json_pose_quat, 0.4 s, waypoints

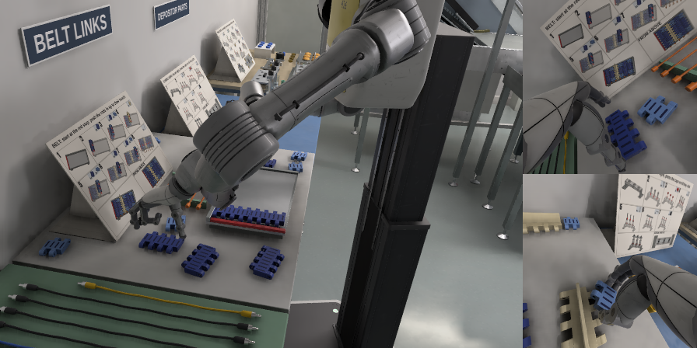R 373 -449 27, 13 26 -96, 47 -87 -17, 45, tips 14 20 134, 26 81 135, 7 81 135, -11 45 63. L 551 109 56, 3 -1 -100, -94 33 -3, 104, tips 9 11 133, 25 -111 135, 7 -113 135, -11 -43 71. Base. Camera 429 1035 729, -12 -87 -48, -99 10 6
{"right": {"position": [0.373, -0.449, 0.027], "rotation": [0.110, -0.962, -0.232, -0.096], "gripper": 0.045, "thumb": [0.014, 0.020, 0.134], "index": [0.026, 0.081, 0.135], "middle": [0.007, 0.081, 0.135], "ring": [-0.011, 0.045, 0.063]}, "left": {"position": [0.551, 0.109, 0.056], "rotation": [0.006, -0.580, 0.814, -0.013], "gripper": 0.104, "thumb": [0.009, 0.011, 0.133], "index": [0.025, -0.111, 0.135], "middle": [0.007, -0.113, 0.135], "ring": [-0.011, -0.043, 0.071]}, "base": [0.000, 0.000, 0.000]}

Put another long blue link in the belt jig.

{"right": {"position": [0.373, -0.446, 0.064], "rotation": [0.111, -0.961, -0.236, -0.096], "gripper": 0.030, "thumb": [0.015, 0.032, 0.132], "index": [0.025, 0.075, 0.134], "middle": [0.007, 0.075, 0.134], "ring": [-0.011, 0.046, 0.061]}, "left": {"position": [0.551, 0.110, 0.056], "index": [0.025, -0.113, 0.135]}}
